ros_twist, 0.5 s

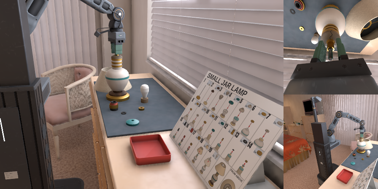R 241 -447 271, 0 0 -100, 93 37 0, 31. Base. Camera -1107 -350 498, 93 -16 -33, -17 -99 0

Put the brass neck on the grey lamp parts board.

twist: {linear: {x: 0.000, y: 0.000, z: 0.000}, angular: {x: 0.00, y: 0.00, z: 0.00}}
gripper: {position: 0.012}
cmd_vel: {linear: {x: 0.000, y: 0.000}, angular: {z: 0.000}}
